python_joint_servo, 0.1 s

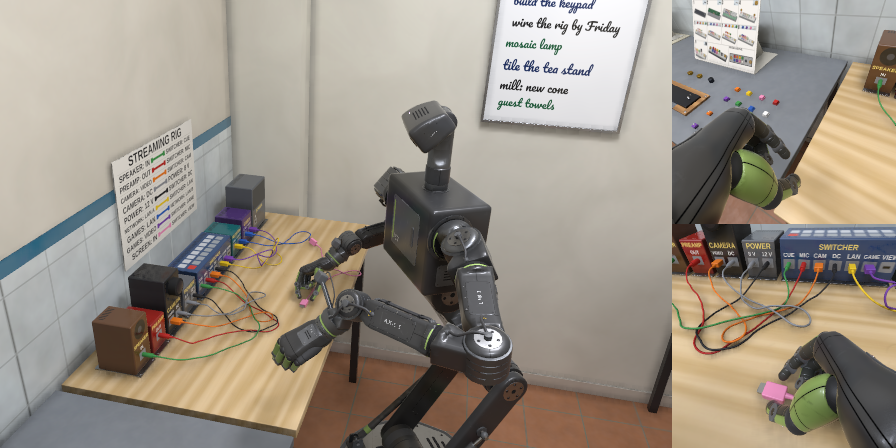R joints -48 30 12 136 18 -38 67, 293 -268 827, 33 52 -79, 83 -56 -2, 15, tips 15 26 124, 16 68 125, 6 43 74, -10 40 66, -21 39 59. L joints 59 70 -67 126 45 -57 92, 473 216 981, 16 -46 -87, -95 -31 -1, 10, tips 15 -29 124, 15 -65 126, 6 -43 74, -10 -40 66, -21 -39 59. Torso joints 442. Base. Camera 723 1289 1826, -29 -86 -42, -95 30 4
right.servo_j([-0.846, 0.528, 0.201, 2.376, 0.314, -0.659, 1.177])
right.gripper.move(0.015)
right.move_thumb(0.015, 0.026, 0.124)
right.move_index(0.016, 0.068, 0.125)
right.move_middle(0.006, 0.043, 0.074)
right.move_ring(-0.010, 0.040, 0.066)
right.move_little(-0.021, 0.039, 0.059)
left.servo_j([1.037, 1.226, -1.174, 2.205, 0.787, -0.991, 1.601])
left.gripper.move(0.010)
left.move_thumb(0.015, -0.029, 0.124)
left.move_index(0.015, -0.065, 0.126)
left.move_middle(0.006, -0.043, 0.074)
left.move_ring(-0.010, -0.040, 0.066)
left.move_little(-0.021, -0.039, 0.059)
torso.move(0.442)
base.move(0.000, 0.000, 0.000)

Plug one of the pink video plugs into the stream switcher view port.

right.servo_j([-0.831, 0.507, 0.179, 2.341, 0.295, -0.645, 1.170])
right.gripper.move(0.018)
right.move_thumb(0.015, 0.023, 0.125)
right.move_index(0.015, 0.071, 0.126)
right.move_little(-0.021, 0.039, 0.060)
left.move_thumb(0.014, -0.029, 0.124)
left.move_middle(0.006, -0.043, 0.073)
left.move_ring(-0.010, -0.040, 0.065)
